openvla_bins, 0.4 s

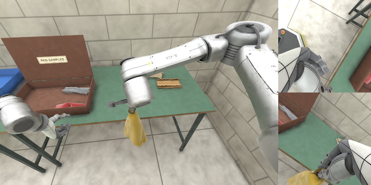R -31 76 572, 0 72 69, -13 -69 72, 0, tips 17 44 135, 26 58 137, 8 53 136, -11 47 60. L -362 143 618, 26 -20 94, 15 -96 -25, 35, tips 14 -25 134, 26 -76 136, 7 -76 135, -11 -43 71. Base. Camera 1508, 0 -73 -69

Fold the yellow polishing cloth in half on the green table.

128 127 127 128 128 128 0 128 128 128 128 128 128 128 128 128 128 128 128 128 127 127 128 128 128 86 128 128 128 128 128 128 128 128 128 128 128 128 128 128 128
